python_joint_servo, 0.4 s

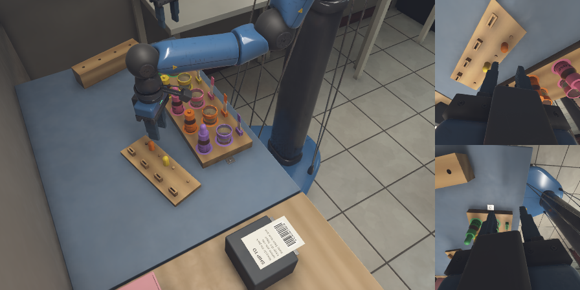R joints 5 -18 127 0 -109 72, 313 -233 146, 0 1 -100, -97 -24 0, 46. L joints -9 15 81 0 -96 -38, 524 149 90, -1 0 -100, -72 -69 1, 35. Torso joints 833. Base. Camera 695 777 792, -31 -55 -77, -87 49 0
right.servo_j([0.079, -0.321, 2.224, 0.006, -1.901, 1.252])
right.gripper.move(0.046)
left.servo_j([-0.148, 0.269, 1.405, 0.000, -1.684, -0.661])
left.gripper.move(0.035)
torso.move(0.833)
base.move(0.000, 0.000, 0.000)

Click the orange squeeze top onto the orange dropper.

right.servo_j([0.102, -0.328, 2.224, -0.001, -1.897, 1.206])
left.servo_j([-0.155, 0.337, 1.257, 0.003, -1.594, -0.638])
